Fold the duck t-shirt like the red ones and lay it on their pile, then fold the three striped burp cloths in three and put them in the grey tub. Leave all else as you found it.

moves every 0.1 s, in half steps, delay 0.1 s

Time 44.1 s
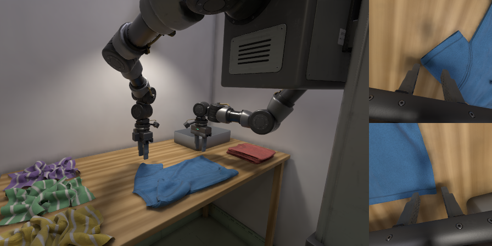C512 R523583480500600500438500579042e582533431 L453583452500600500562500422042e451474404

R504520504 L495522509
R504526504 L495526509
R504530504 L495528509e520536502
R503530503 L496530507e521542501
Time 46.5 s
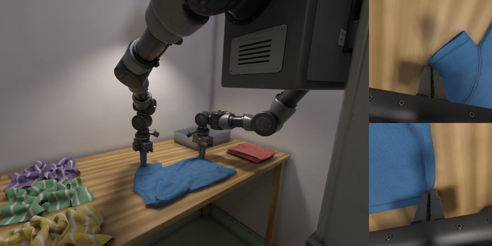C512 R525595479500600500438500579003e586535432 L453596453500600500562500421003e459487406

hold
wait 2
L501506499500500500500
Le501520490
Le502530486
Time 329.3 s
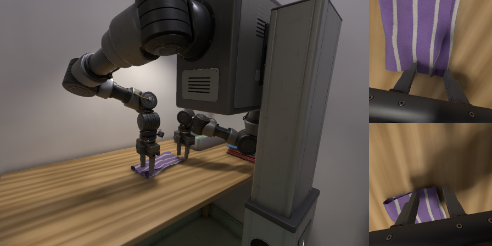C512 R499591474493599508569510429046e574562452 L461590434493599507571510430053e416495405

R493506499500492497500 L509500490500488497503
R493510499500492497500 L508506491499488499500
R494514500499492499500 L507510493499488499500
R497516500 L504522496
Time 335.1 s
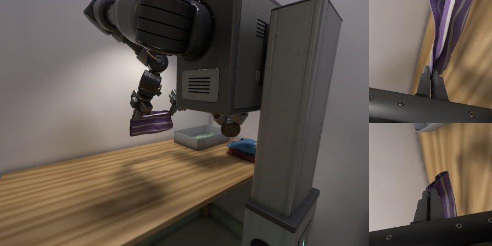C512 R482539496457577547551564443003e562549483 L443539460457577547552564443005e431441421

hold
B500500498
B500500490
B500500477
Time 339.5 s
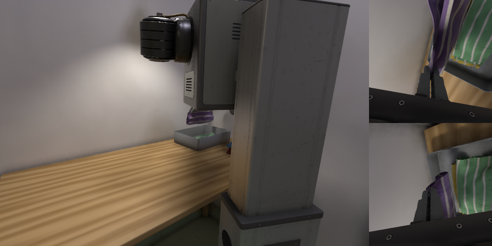C512 R550541576460581543554559440003e574526478 L511541539461581544554559440005e498453478

R461546541488500487500 L458548545488500487500e459558512
R469554531488500487500 L465556534486500487500e468560508
R487560512488502489500 L483562515488500487500e485556505
R505564497488502489500 L500564498488500489500e494560501
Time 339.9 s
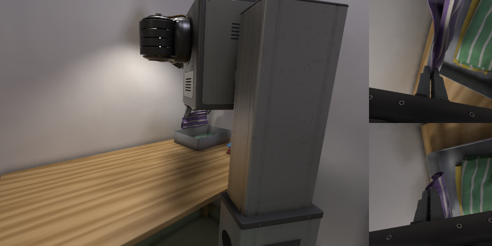C512 R542552584468588535559548435003e575514488 L503552548468588535559547435005e491464480

R515564487488500489500e514494509 L513564484490502490500e500554500
R520562480488500489500e514500501 L521560478490500490500
R529552469490500490500e513518488 L526554471490500490500
R535556458490500490500e513546478 L535556460488500489500
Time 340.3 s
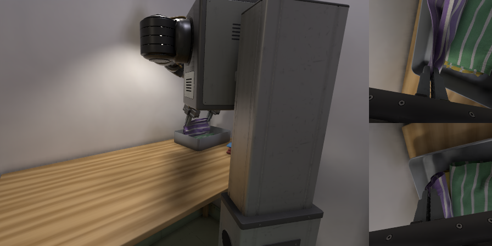C512 R545566580475593527562537431003e578512490 L506565544475593528562537431005e491474480

R537550458490500490500 L537550458488500489500
R537550460488500489500 L537550458488500489500
R537550460486500489500 L537550460488500489500
R534550464488500489500 L532548462488500489500
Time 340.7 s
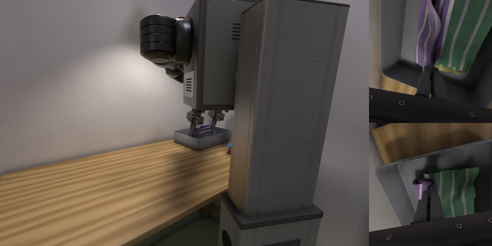C512 R553577572482596520565527429003e581521486 L514577536482596520565527428005e493482479

R529540469490500490500 L527540467490500490500
R521528478493500493500 L521528476493500493500
R511514488 L511514488
R503504495498500498500 L503504496498500500500
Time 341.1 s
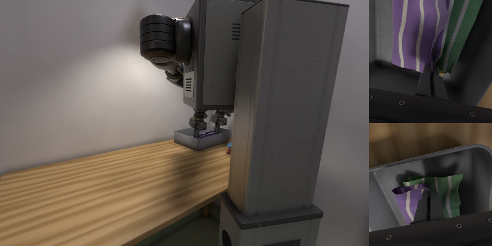C512 R559585566488598513566518427003e583525483 L519584530488598514566518427005e494487478

hold
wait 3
L498498500
hold
hold
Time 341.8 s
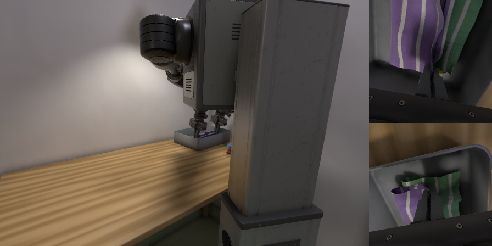C512 R559585565488598513566518427003e583526483 L519584530488598513566518427005e494488478

hold
R500500500500500500510 L500500498500500500510
R502500498500500500513 L501500496500500500512
R503500496
R503502496500500500518 L502500498500500500508
L503500496
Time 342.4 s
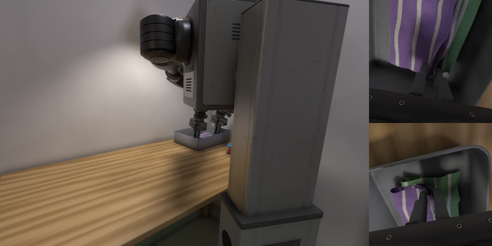C512 R559585565488598513566518427016e584526483 L519585529488598513566518427017e494488478

R503500496 L503502495
R508500489498500500500 L508502489498500498500
R516502483496500497500 L516500483496500497500
R521498476496500497500 L521496476496500497500
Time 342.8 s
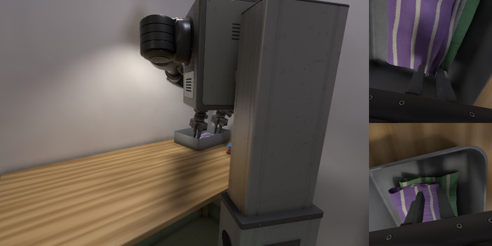C512 R560585564488598513566517427024e584527482 L520585528488599513566517427024e494488478

R524490472496500497500 L526490473496500497500
R518478481500500500500 L516476483
R507464493502500502503 L506464493504500503503
R498458500504500503500 L498458502505500505500
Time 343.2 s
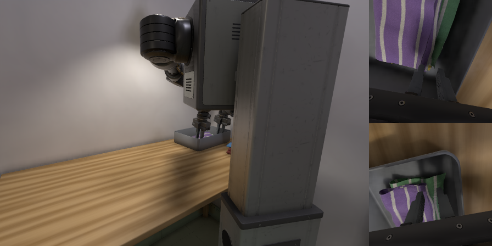C512 R564584560490599511566515427024e587533478 L524583524490599511566515427024e493486479

R495454503507500506505 L495456503505500505506
R495454503509500508500 L495452503509500508500
R498454502510500510505 L498454502512500511505
R500456502514500513500 L500454502514500513500e512462502
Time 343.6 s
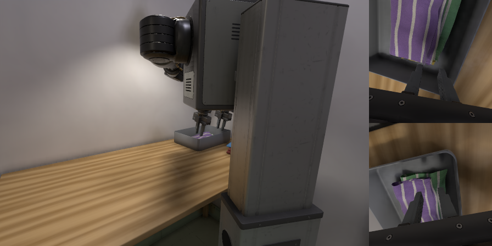C512 R564573560485598516566521428029e587534476 L524573524486598516566521428030e491480480

R500458500516500513504 L502456500516500513504
R500464498514500513500 L502464498514500513500
R500474498509500508500 L500474498509500508500
R500486500505500505500 L500486500505500505500
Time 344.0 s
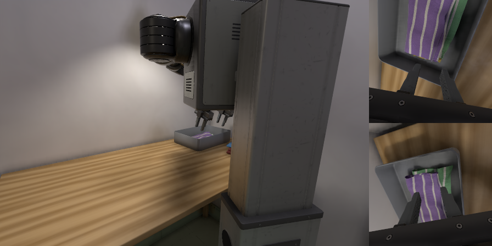C512 R564564560476594526563535431038e585537473 L524564524477594526563535431039e493473480

L498496500502500502500
R500502500500500500500
L500500500
hold
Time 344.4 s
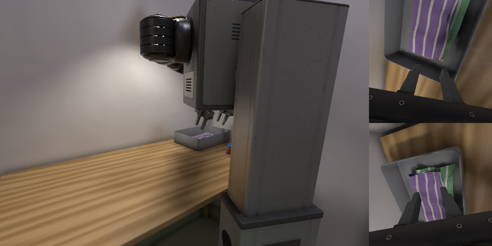C512 R564563560474593528562538431038e584538472 L524562524475593528562538431039e494472480

R500498500
hold
L502500500
hold
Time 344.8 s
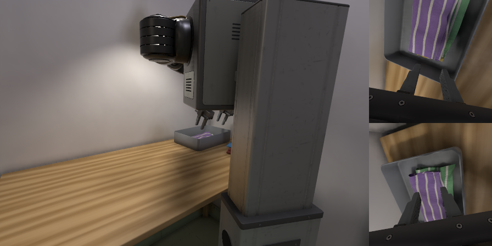C512 R564562560474593528562538431038e584537472 L524562524475593528562538431039e494472480

R500498500
hold
hold
R502496492502500498503 L487496495500500498503e485484503
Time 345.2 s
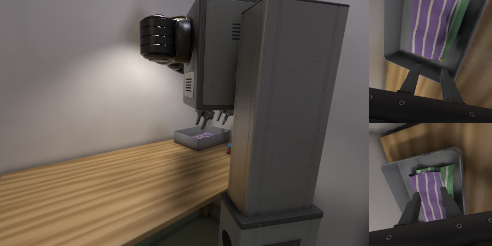C512 R564562560474593528562538431038e584537472 L524562524475593528562538431039e494472480

R503490484504502499511 L473492491502502498510e469470504
R505484475506504499500 L458486483504504499500
R504478468508504500511 L449480479507504497511
R505480464509504498500 L443480478507502497500e434468501
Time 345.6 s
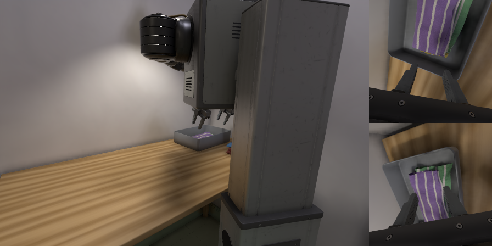C512 R565560556476592532561540432056e585540469 L518560522476592531561539431055e488467481

R507478467509504498507 L443480480507504497507e437466498
R509478467509504498500 L445482479505504497500e436474495
R509480467509504498507 L445480479505504497507e430480492
R507478467509504498500 L445478481507504497500e433478488
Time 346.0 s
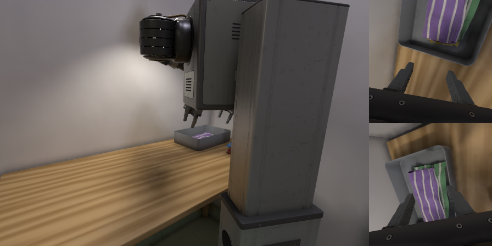C512 R566556550478590538560543432063e589545463 L507557518479591535560541431064e473461480

R507478467508504500507 L443480478507504497507e434478485
R507478467508504500500 L443480478505504497500
R507478467509502498507 L445480481505504497507
R509480467509504498500 L445482481507502497500
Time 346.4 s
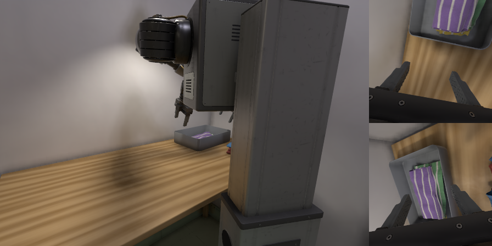C512 R568550542481587545558547434083e594550459 L494551513483590541559542431084e458456477

R507478467509504498508 L443480480506502499507
R507478465509504498500 L445480479506504499500
R509478467509504498507 L445480479507504497508
R509478467508504500500 L443480478507504497500e434486464
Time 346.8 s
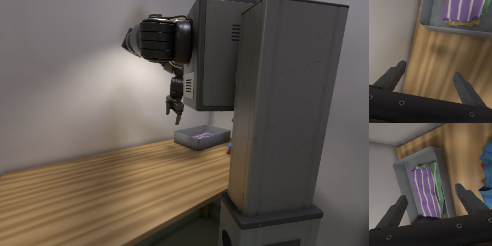C512 R569546535483584551557550435092e602553456 L483548509484588545558545432092e444453472

R507478467508504500507 L443480480507504497507e435486460
R507478465509504498500 L445480479505504497500
R509480467509504498504 L445482479505504497503
R507482475506502499500 L456484485504502499500
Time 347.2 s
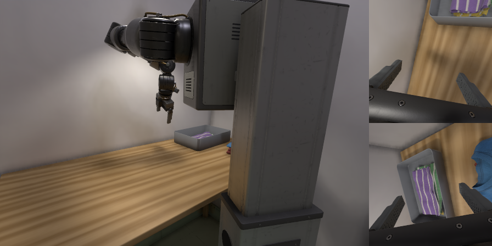C512 R571541528486581557556554437106e610554454 L471544504488586549557547433107e429451463

R504488482504502499500 L469490490504502499500
R502494490 L485494495
hold
hold
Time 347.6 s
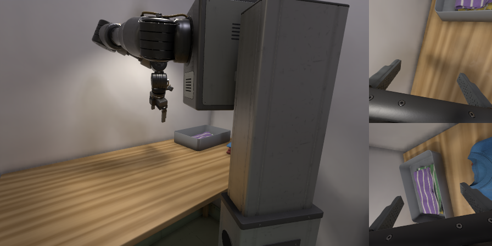C512 R572539524488579560556556438110e614554454 L464541502490585552557548433110e419451455

L500500500
hold
hold
hold
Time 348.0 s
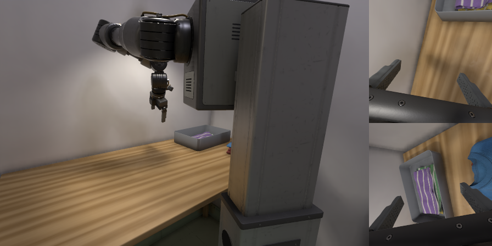C512 R572539524488579560556556438110e614554454 L464541502490585552557548433110e419451455

hold
hold
hold
hold
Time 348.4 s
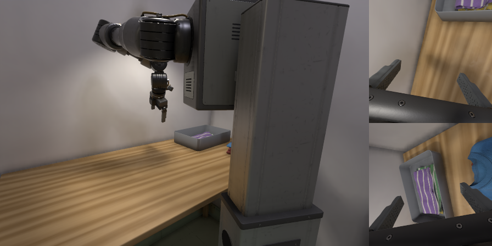C512 R572539524488579560555556438110e614554454 L464541502490585552557548433110e419451455

hold
hold
hold
hold
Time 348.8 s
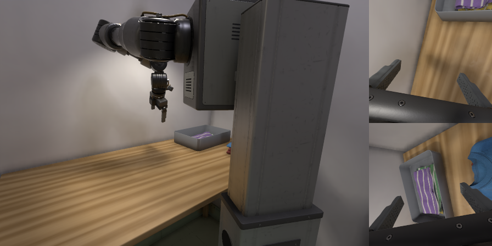C512 R572539524488579560556556438110e614554454 L464541502490585552557548433110e419451455

done
